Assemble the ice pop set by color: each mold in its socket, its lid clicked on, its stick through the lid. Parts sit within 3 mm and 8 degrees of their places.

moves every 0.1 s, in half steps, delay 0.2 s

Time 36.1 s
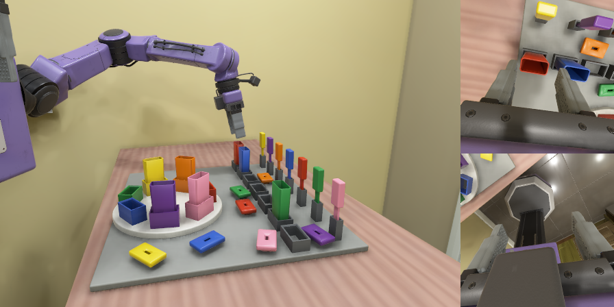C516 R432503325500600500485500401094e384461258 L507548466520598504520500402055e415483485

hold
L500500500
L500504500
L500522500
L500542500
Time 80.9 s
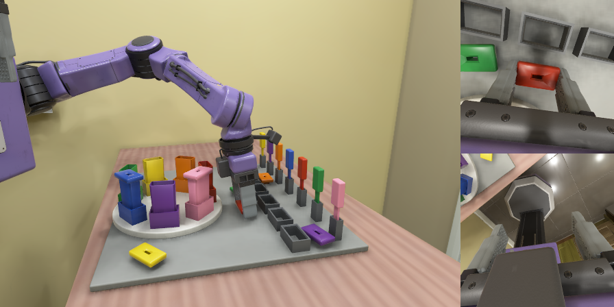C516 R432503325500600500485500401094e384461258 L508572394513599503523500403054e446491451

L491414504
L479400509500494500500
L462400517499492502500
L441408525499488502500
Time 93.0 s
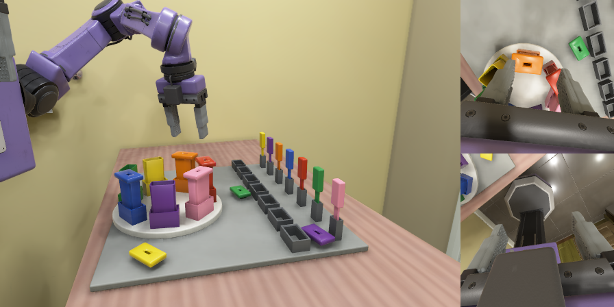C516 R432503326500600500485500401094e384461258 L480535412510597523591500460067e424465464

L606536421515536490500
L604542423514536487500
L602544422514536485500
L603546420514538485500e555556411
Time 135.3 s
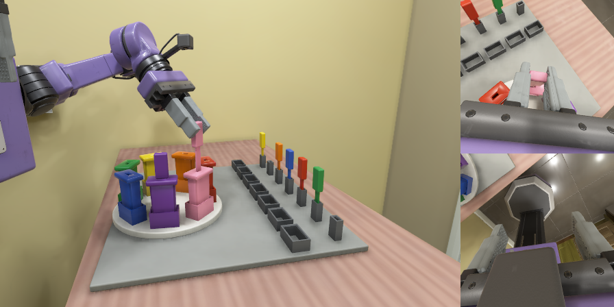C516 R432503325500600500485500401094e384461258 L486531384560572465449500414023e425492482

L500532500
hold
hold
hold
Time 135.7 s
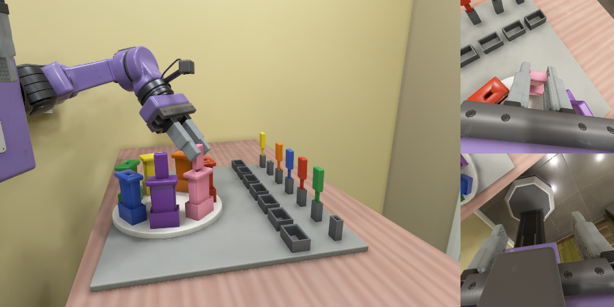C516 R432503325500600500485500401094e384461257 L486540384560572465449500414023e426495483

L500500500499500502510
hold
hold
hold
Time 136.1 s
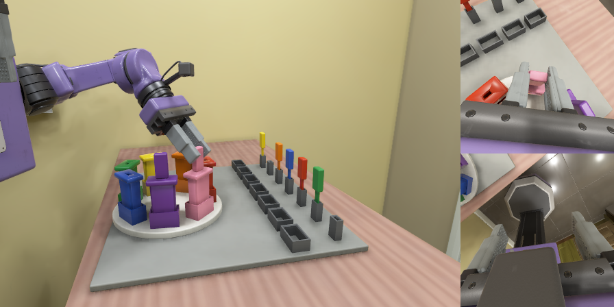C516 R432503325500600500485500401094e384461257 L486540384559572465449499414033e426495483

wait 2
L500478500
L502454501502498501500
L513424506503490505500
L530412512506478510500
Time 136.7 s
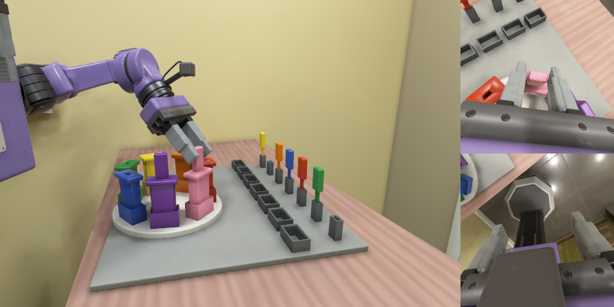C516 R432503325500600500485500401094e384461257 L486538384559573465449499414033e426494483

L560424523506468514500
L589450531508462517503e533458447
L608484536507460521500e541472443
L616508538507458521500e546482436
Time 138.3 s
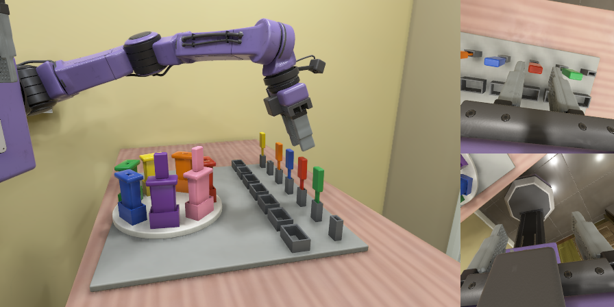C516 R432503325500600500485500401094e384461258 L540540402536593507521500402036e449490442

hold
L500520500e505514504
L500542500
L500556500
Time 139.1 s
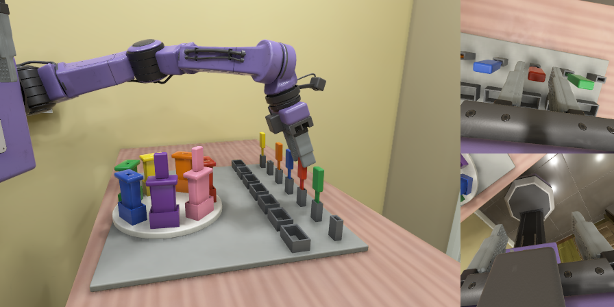C516 R432503325500600500485500401094e384461258 L540550402536593507521500402036e450494442

hold
hold
L500500500500500500476
hold
hold
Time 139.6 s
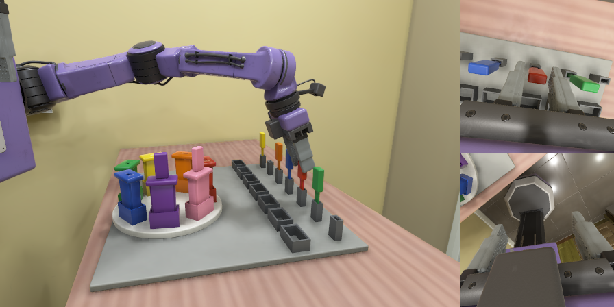C516 R432503325500600500485500401094e384461258 L540551402536593507521500402036e450495443

hold
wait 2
L500480500
L500456500
L500422500
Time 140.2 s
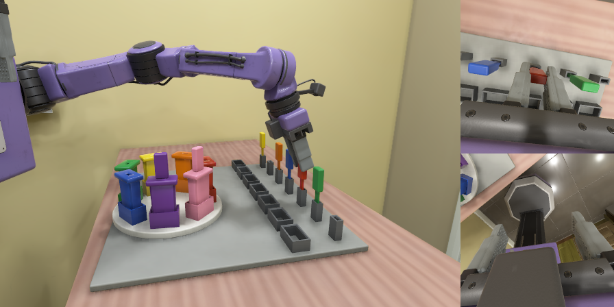C516 R432503325500600500485500401094e384461258 L540551402536593507521500402023e450495442

L494404500e491466494
L473396501500498500500e484458512
L446406502502494501500e474452534
L414426504501492502500e463448560
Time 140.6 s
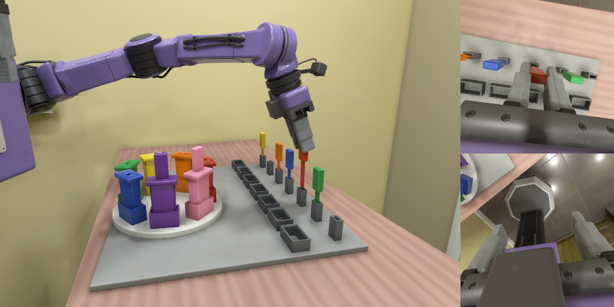C516 R432503325500600500485500401094e384461258 L539536402536593507521499402023e448489442

L391446505499490502500e455450573
L376464506499490504500e450456578
L372474507499490504500e449462573
L370476504498490506500e447466564
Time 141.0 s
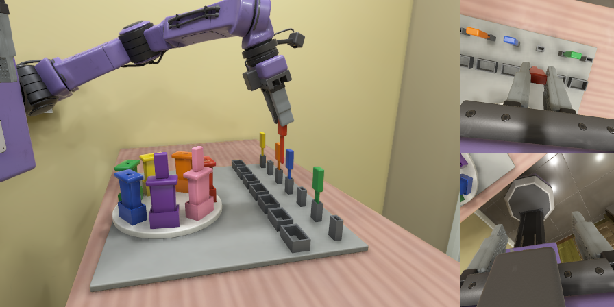C516 R432503325500600500485500401094e384461258 L523525402536593509526499403023e441480454

L372478505499490504500e447468558
L374480505499490504500e449472550
L382486505501490504500e453476543
L403498505501492504500
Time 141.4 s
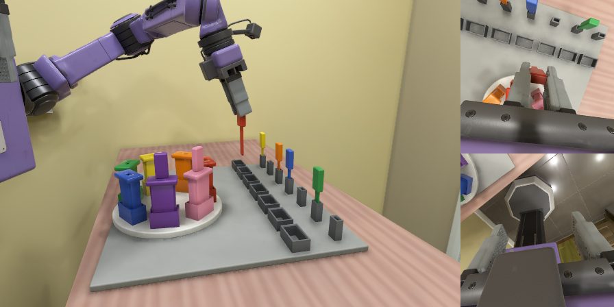C516 R432503325500600500485500401094e384461258 L501521403534593510531499405023e432475464

L429512503501494504500
L460516502
L482512499
hold
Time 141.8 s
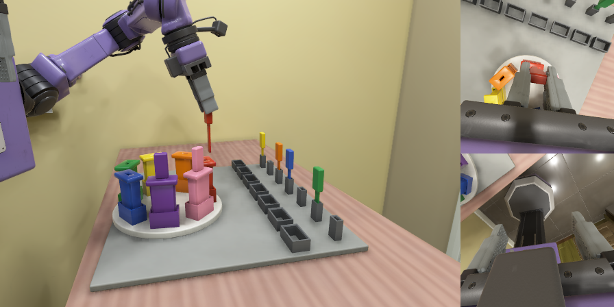C516 R432503325500600500485500401094e384461258 L487521404532594512535500406023e427473469

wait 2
L500508500498500499500
L499520502
L499536502
L500550500
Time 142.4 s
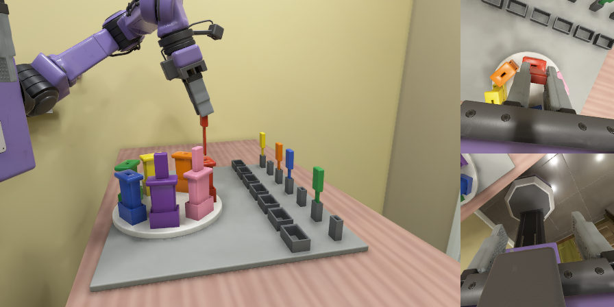C516 R432503325500600500485500401094e384461258 L487522404532594511535499406023e427473470

L500566500
L500574500
L500570500e515530506
L500554500
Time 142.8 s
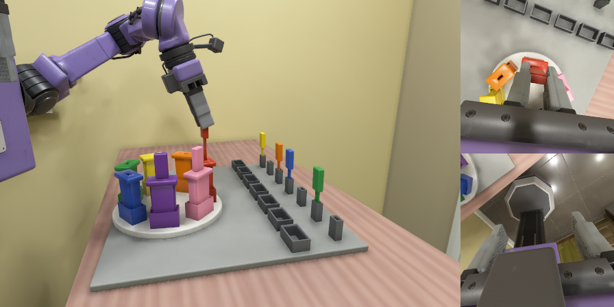C516 R432503325500600500485500401094e384461258 L487531404532594511535499406023e428476471

L498532499
hold
hold
hold
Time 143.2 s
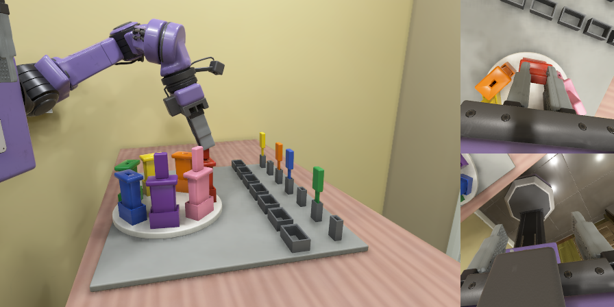C516 R432503325500600500485500401094e384461258 L487540404532594511535499406023e430480471

hold
L502500501500500500510
hold
L500500500
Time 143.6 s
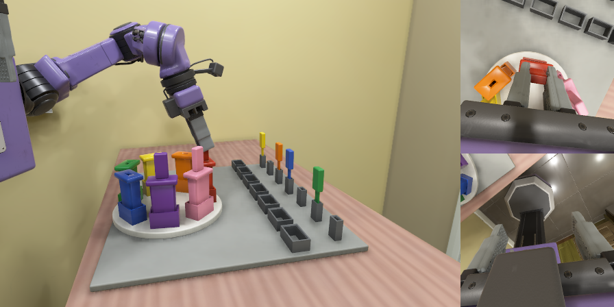C516 R432503325500600500485500401094e384461258 L487540404532594511535499406023e430480471

hold
hold
hold
L500478500
L503456503
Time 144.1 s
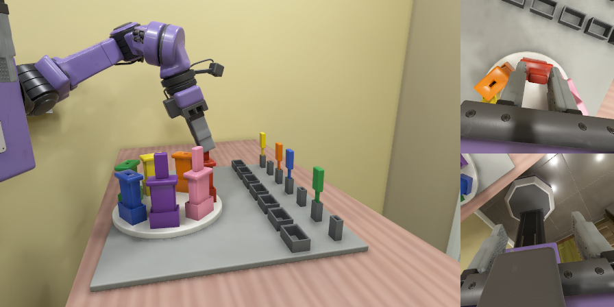C516 R432503325500600500485500401094e384461258 L487540404532594511535499406033e430480471

L524434517500502500500
L549432534500506500500
L578454555501508498500
L598480568502510499503e510528509
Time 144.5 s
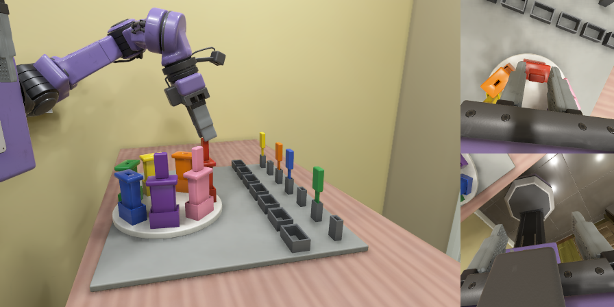C516 R432503325500600500485500401094e384461258 L490531406532594511534499406033e428477472

L608508577502510499500
L609520578502510499500
L609528578501510496500
L608528577501510496500
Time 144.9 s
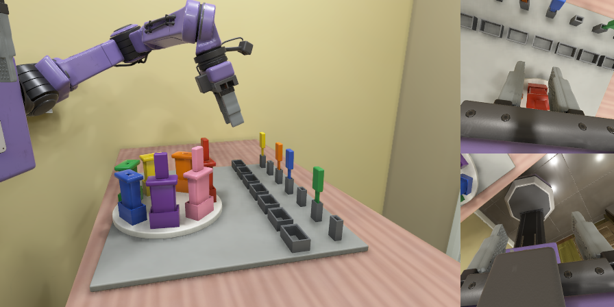C516 R432503325500600500485500401094e384461257 L507530418533594509528500404036e430482473

L606532575501510496500
L599536570501510496500
L580540557
L557540541
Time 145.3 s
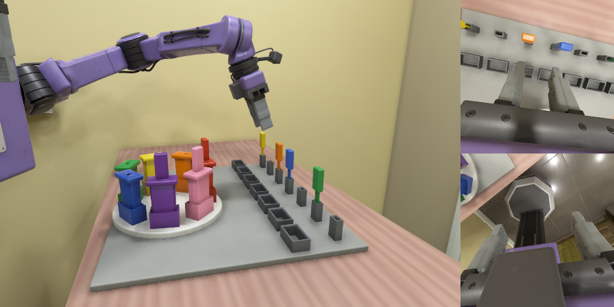C516 R432503325500600500485500401094e384461257 L525535431534594508523500403036e435487470

L532528521501502498500
hold
L502504501
L500500500501500498500
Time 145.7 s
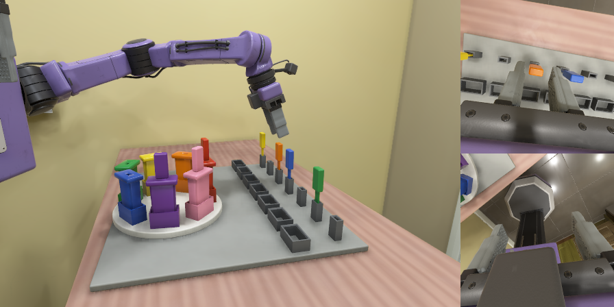C516 R432503325500600500485500401094e384461257 L533541436535593507521500402036e438491468

hold
L500500500
L500504500
L499520498e501514504
L501540498
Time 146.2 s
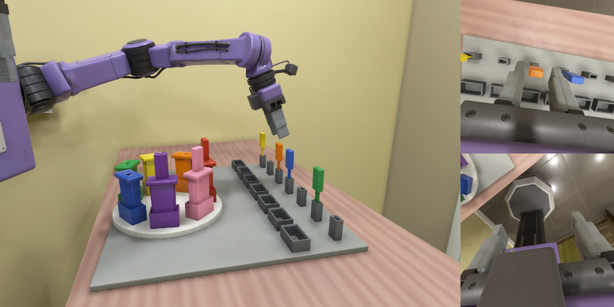C516 R432503325500600500485500401094e384461258 L533541436536593507521500402036e437491468

L500554500
L502554501
L499540502
L498522499
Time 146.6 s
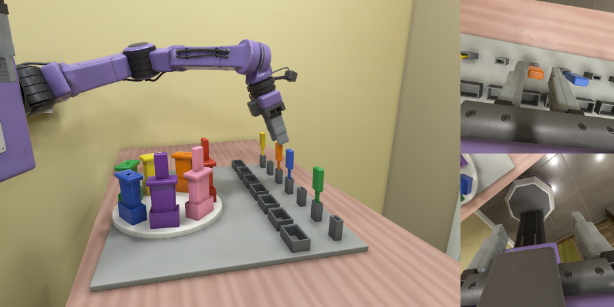C516 R432503325500600500485500401094e384461258 L533547436536593507521500402036e438494469

hold
hold
L500500500
L500500500500500500476
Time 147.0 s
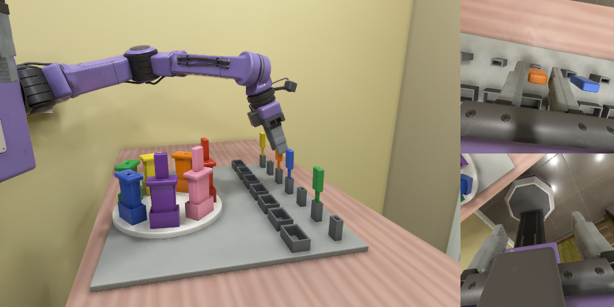C516 R432503325500600500485500401094e384461258 L533551436536593507521500402036e438495469

hold
hold
hold
hold
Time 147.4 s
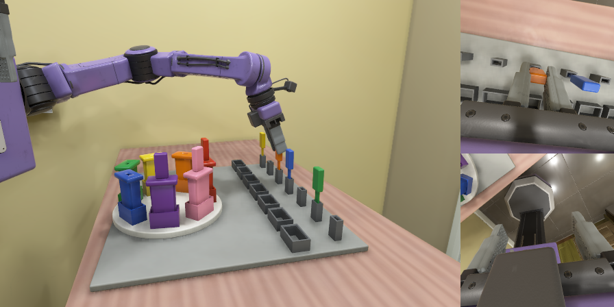C516 R432503325500600500485500401094e384461258 L533551436536593508521500402023e438495469

hold
L500476500
L500450500
L500412500
L492390498500498500500e494464492
L464390488502480501500e484458500
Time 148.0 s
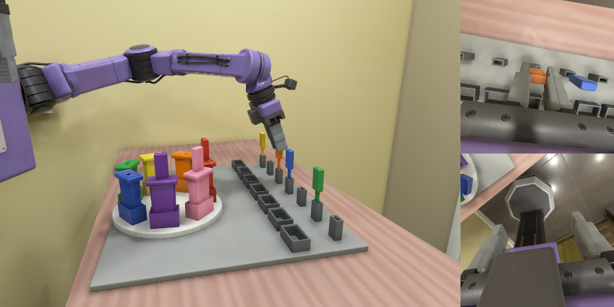C516 R432503325500600500485500401094e384461258 L533546436536593507521500402023e438492469

L428408476501460502500
L393438467501444502500
L376456462499434502500
L365470461499432502500
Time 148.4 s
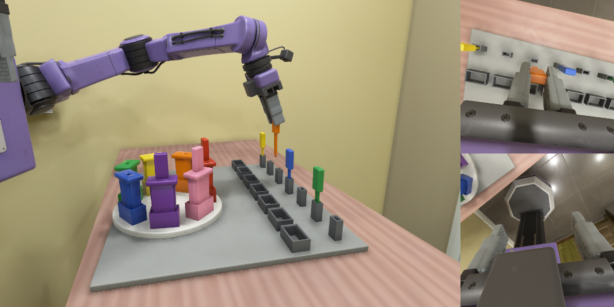C516 R432503325500600500485500401094e384461258 L526529434535593512534500406023e434484470

L364476459499430504500e462444502
L362478458499430504500
L363480456499428504500
L364480459499430504500
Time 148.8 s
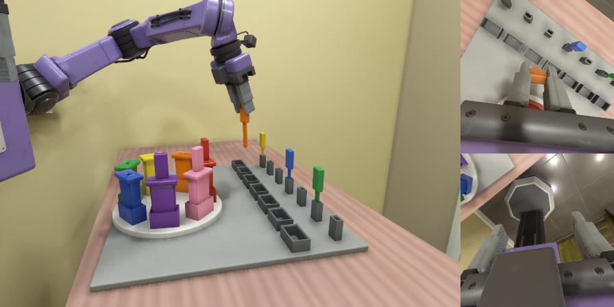C516 R432503325500600500485500401094e384461258 L504523427527593524567499426023e427475471

L370486460499434504500
L391498466499448504500e464452480
L420512474499462504500
L454516485
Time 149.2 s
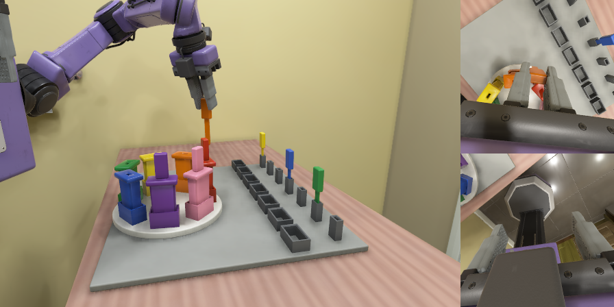C516 R432503325500600500485500401094e384461258 L479520419514594532592499461023e419463467

hold
L494504498
hold
hold
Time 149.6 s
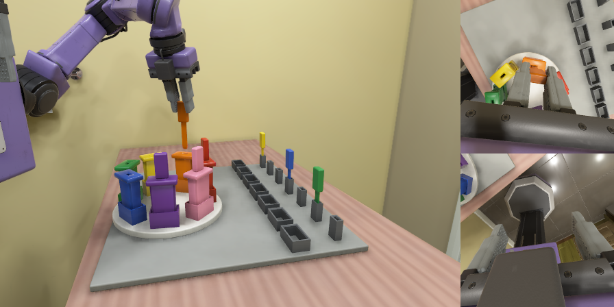C516 R432503325500600500485500401094e384461258 L473522417510594533595501469023e418462466

hold
L500510500
L500520500
L500538500
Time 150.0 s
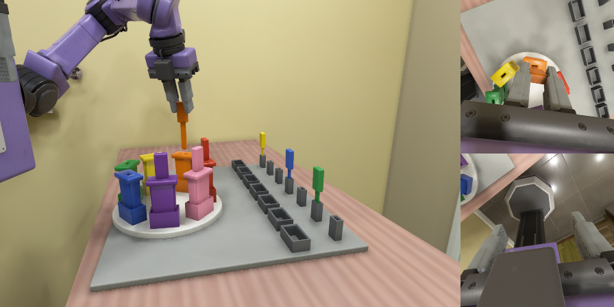C516 R432503325500600500485500401094e384461258 L473522417510594533595501469023e418462466

L500550500499500498500
L500566500
L500574500e525528509
L500570500e526526505
